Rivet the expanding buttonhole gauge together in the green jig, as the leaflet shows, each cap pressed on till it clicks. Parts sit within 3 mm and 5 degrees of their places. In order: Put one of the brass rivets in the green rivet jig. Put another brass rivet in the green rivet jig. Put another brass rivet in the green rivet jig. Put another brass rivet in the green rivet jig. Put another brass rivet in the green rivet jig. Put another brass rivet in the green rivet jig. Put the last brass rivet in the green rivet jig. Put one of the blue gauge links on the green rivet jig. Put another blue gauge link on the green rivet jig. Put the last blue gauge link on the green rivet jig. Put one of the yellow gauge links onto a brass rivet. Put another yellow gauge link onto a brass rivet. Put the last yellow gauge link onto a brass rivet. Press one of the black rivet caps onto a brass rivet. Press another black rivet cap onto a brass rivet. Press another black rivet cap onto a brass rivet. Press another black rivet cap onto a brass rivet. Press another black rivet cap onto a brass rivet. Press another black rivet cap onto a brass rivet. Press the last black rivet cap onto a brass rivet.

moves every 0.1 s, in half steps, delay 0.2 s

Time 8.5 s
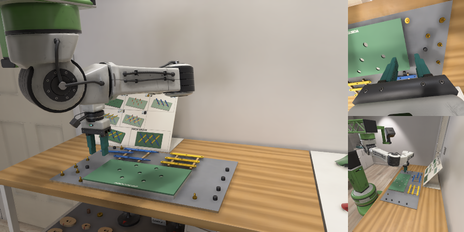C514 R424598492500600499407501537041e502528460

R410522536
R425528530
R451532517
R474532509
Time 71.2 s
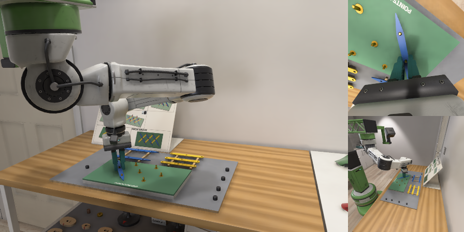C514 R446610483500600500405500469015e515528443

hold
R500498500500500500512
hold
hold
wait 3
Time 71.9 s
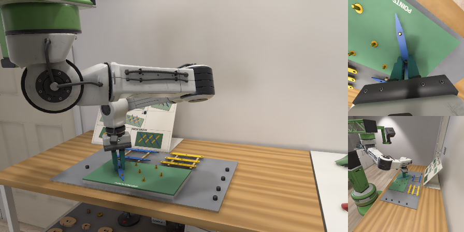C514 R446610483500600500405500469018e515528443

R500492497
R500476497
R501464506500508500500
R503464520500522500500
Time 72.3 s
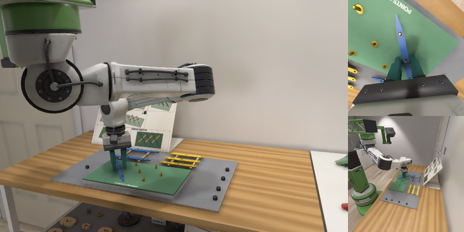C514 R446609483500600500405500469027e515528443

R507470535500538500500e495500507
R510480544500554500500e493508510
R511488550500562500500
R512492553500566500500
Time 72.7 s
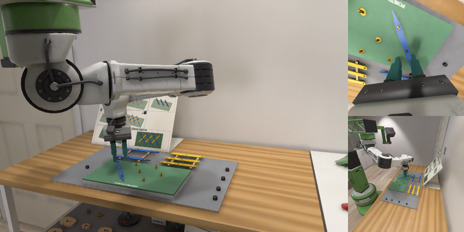C514 R447603487500600500401500483027e515525444

R512496553502566501500
R512498553502566501500
R512498553500564500500
R513498551500564500500
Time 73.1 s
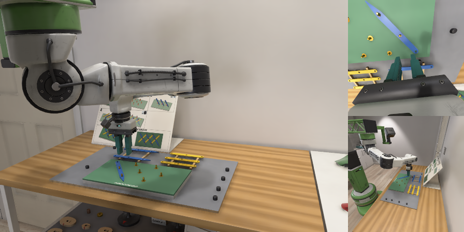C514 R449601499500600500406500535027e513527447

R513500551501564498500
R512500553501566498500
R509500553500566500500
R512500553502566501500
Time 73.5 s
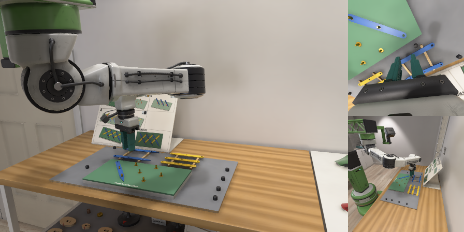C514 R452601510500600500432500574027e509528451

R513500551503564500500
R512500553501564498500
R510502551500564500500e475516524
R512506553502566501500e476516523
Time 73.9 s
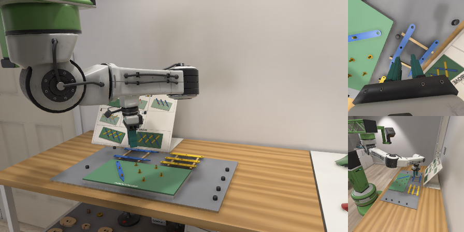C514 R454601521500600500473500596027e505529456

R513510547502562501500
R510514541501556498500
R506518529501544498500
R502522518501530498500
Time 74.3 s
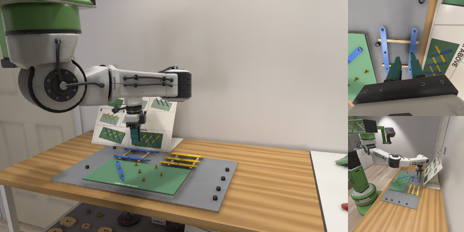C514 R456602531499600500519500598027e500532461

R503518510500516500500
R500512503500506500500
R500506500
hold
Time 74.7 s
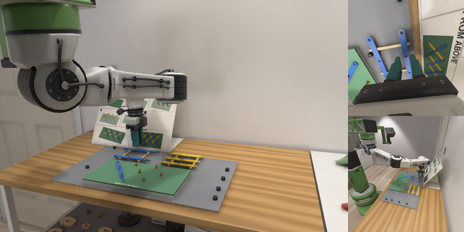C514 R457606535500600500537500593027e497534464

R500500500
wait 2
R501510498
R501520498
R501524498
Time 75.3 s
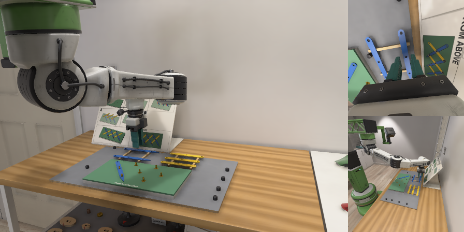C514 R457607535500600500537500593027e497534464

R500518500
R500514500
R500508500
R500504500
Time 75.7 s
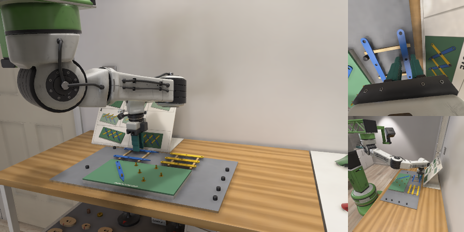C514 R457612535500600500537500593027e496536464

hold
hold
hold
R500498500500500500473
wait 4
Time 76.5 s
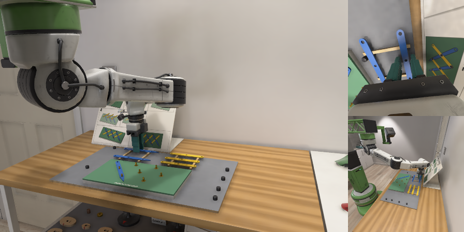C514 R457613535500600500537500593027e496537464

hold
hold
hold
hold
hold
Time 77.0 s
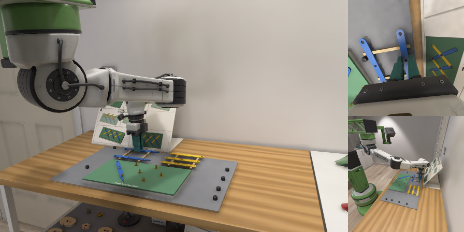C514 R457612535500600500537500593015e496537464

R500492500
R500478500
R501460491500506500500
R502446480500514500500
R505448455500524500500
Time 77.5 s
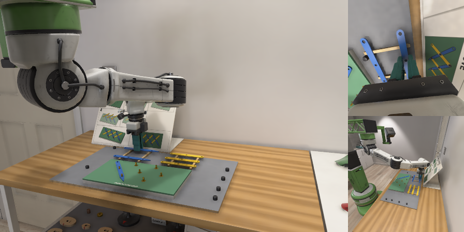C514 R457612535500600500537500593015e496536464

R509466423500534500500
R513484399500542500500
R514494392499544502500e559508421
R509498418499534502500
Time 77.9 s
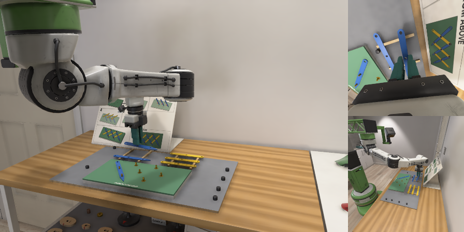C514 R459601526500600501552499586009e504531457

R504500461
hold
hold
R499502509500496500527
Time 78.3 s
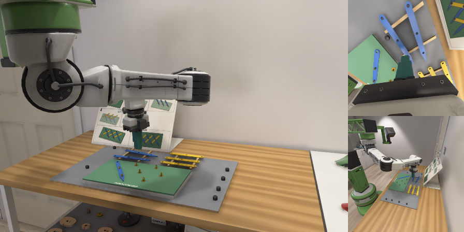C514 R461601510500600501570499572000e513532446

R498508520500492500500
R494514535498486499500
R493518547498482499500
R493520554500478500500
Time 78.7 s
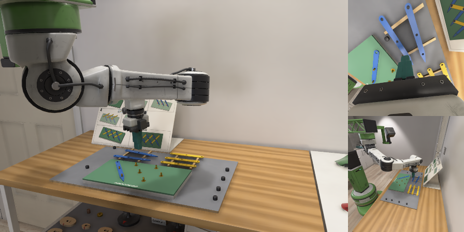C514 R461601511500600501568499573000e512532447

R494520553502478501500
R494516543500482500500
R495510531500488500500
R496506519
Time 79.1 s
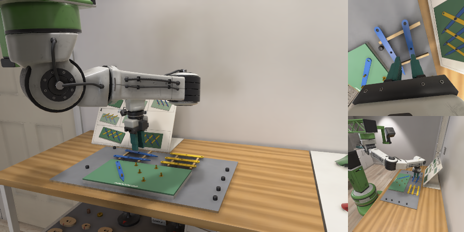C514 R459605522500600500556500583027e505534455

R499502509503496500500
R499500504
hold
hold
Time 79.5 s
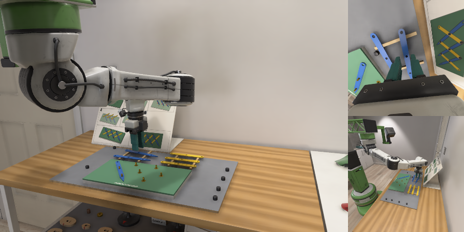C514 R458607526500600500551500586027e502535458

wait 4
R498500499
hold
hold
hold
R500508500
R502518501
R502524501
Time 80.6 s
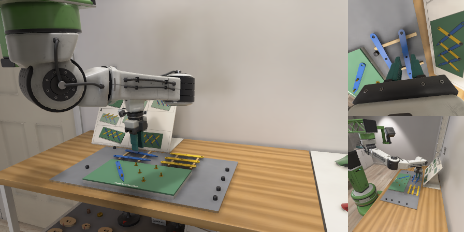C514 R458607527500600500551499586027e502535458

R500520500
R500514500
R500508500
hold
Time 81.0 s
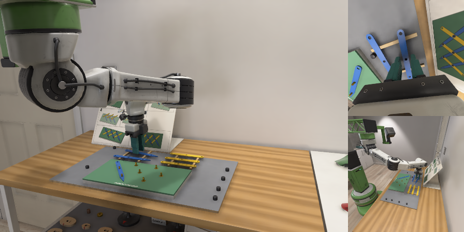C514 R458611527500600500551500586027e502537458

hold
hold
R500500500499500502473
hold
hold
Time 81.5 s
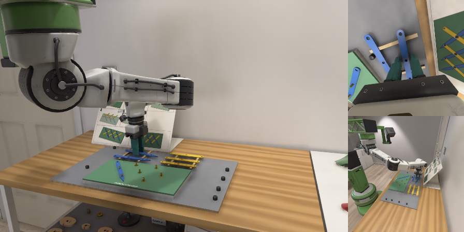C514 R458613527500600500551500586027e501537458

R498498499
hold
hold
hold
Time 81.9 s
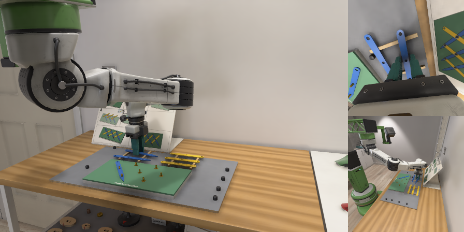C514 R458613527499600500551500586020e501538458

hold
R500490500
R500476500
R501458491500506500500
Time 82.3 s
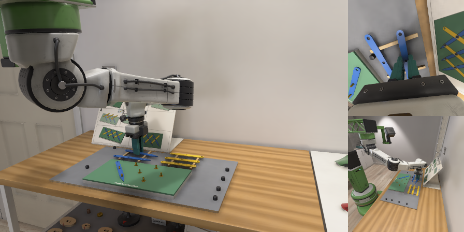C514 R458613527500600500551500586015e501538458

R503446475500516500500
R508450447498526499500
R511466417498534499500
R514484394500540500500e555500424
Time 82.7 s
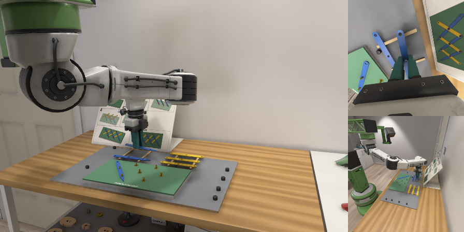C514 R459605525500600500555500583015e504533457

R515494386500544500500e553506415
R514500384499544502500e548508412
R514500384497544500500e540510413
R513504389497542500500e535512414
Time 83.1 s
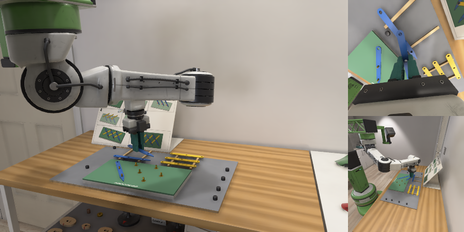C514 R462600502500600501578499562015e515532442

R512508401497538500500
R509516423500530500500
R506520447500520500500
R502520470500510500500
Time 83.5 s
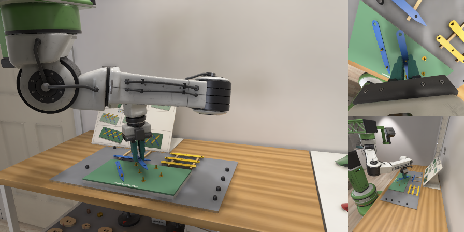C514 R464601483500600500591500540015e522534425

R502516487497504500500
R501508496
hold
hold
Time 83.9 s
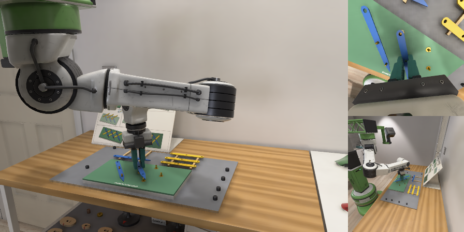C514 R465605475500600500595500531015e524536418

hold
R500502500
R500504500
R500508500
R500510500501502498500
R500510500
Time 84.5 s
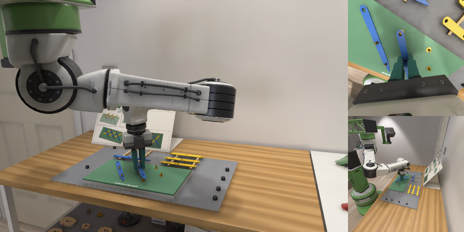C514 R465606475500600499595500531015e524537418

R500510500
R500510500
R500508500
R500506500
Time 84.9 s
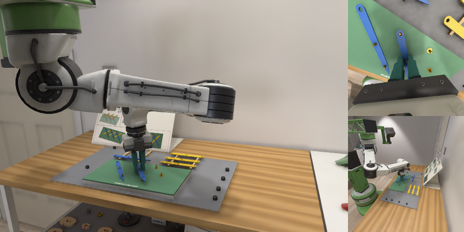C514 R465608475500600500595500531015e524538418

R500504500
hold
hold
R500500500
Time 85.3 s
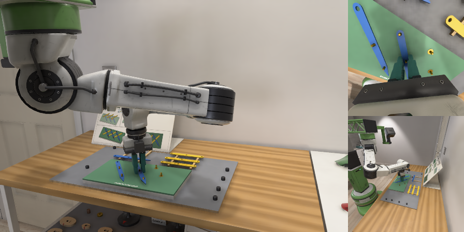C514 R466610475500600500595500531015e523539418

hold
hold
hold
R500500500500500500512
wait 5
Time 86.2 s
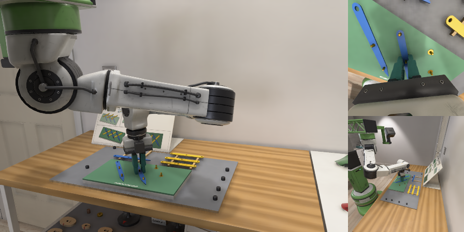C514 R466610475500600500595500531019e523539418

R498492499
R498478499
R497466508500494500500
R491460526500484500500
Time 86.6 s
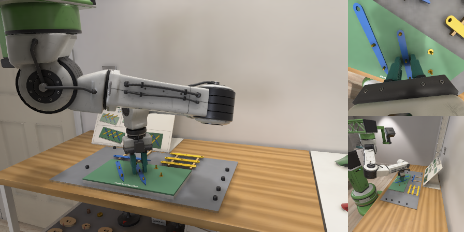C514 R465609475500600500595500531027e523538418

R483464547500472500500
R473474569500458500500
R468486583500448500500
R467494587500446500500
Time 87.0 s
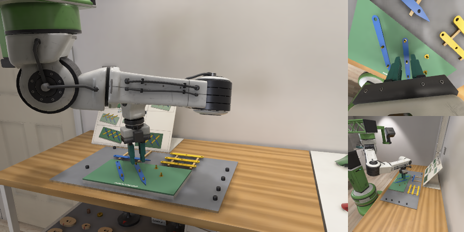C514 R463602482500600500590500544027e523534424

R467500587500446500500
R465504586502446501500
R468508583502448501500
R473514572500454500500
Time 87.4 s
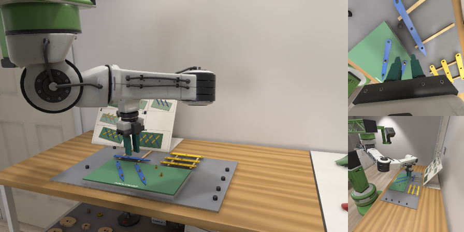C514 R456601500500600500566500575027e516531441

R479520554500464500500
R488526531502476501500
R495524514502486501500
R499516504
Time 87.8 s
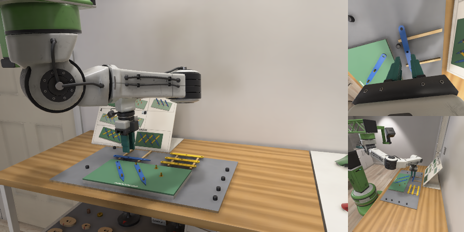C514 R451604513500600499541501591027e507532454

hold
hold
hold
R500510500e498510499
R502520501e497518498
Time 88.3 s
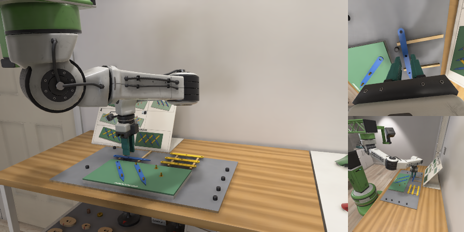C514 R450607514500600500537500593027e506534455

R501524498
R501520498
R500514500
R499508502
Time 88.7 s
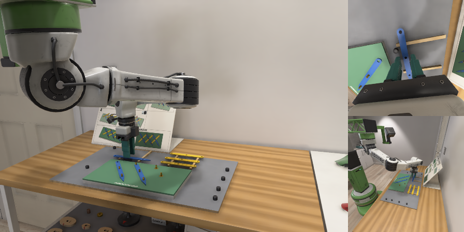C514 R450610514500600500537500593027e505536454

hold
hold
hold
R500500500501500498473
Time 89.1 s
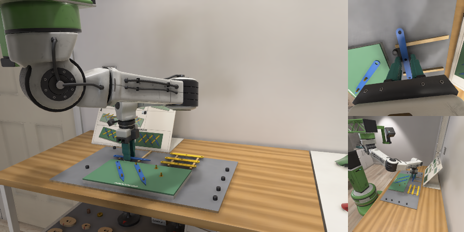C514 R450613514500600500537500593027e505537455

hold
R500498500500500500500
hold
hold
hold
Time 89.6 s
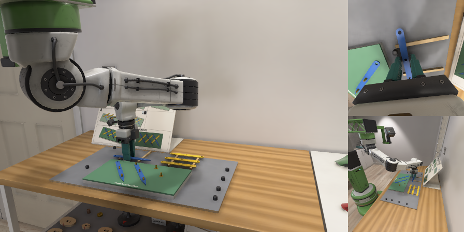C514 R450613515500600500537500593027e505537455

hold
hold
R500492500
R500478500
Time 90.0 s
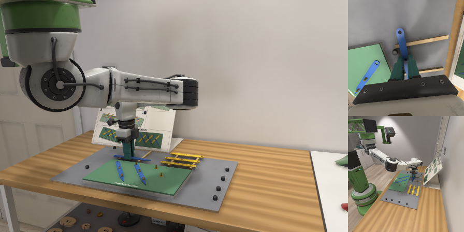C514 R450612515500600500537500593015e505537455

R505460493500506500500
R510448483500514500500
R527450463500524500500
R545466437500534500500
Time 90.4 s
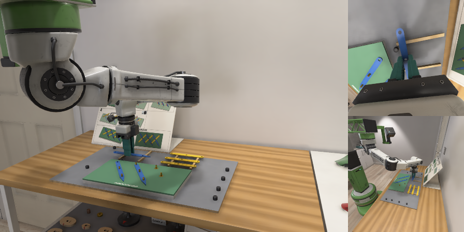C514 R451607514500600500540500592015e506535454

R558482419500542500500
R561492411497544500500
R561498411497544500500e547508401
R563500412498542499500e543506395
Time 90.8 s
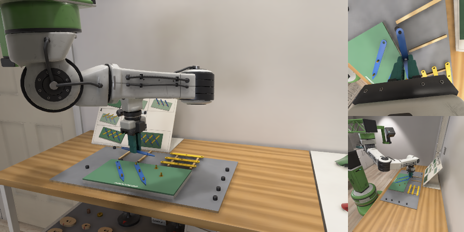C514 R461601501500600501562499579015e515531442

R563500412500542500500
R563500412500544500500
R558504416499542502500
R551508426497536500500
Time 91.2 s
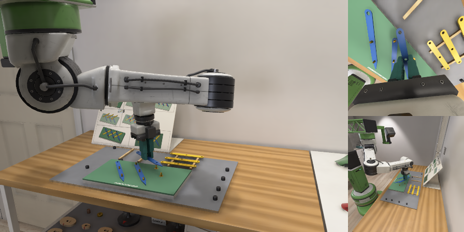C514 R474601482500600501583500556015e524531421

R541514443498528499500
R528520461498520499500
R516520477500512500500
R507514490
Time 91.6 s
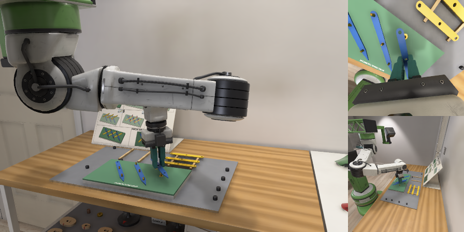C514 R484603469500600500594500535015e527531401

R502506497
hold
hold
hold
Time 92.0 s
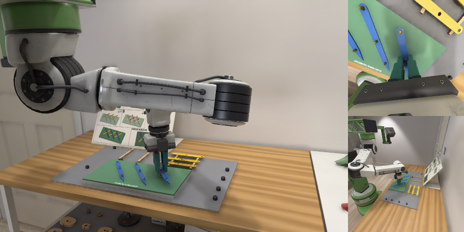C514 R485606466500600500595500531015e527533397

R499502502
R499504502
R500508500
R500510500
R500510500
R500510500
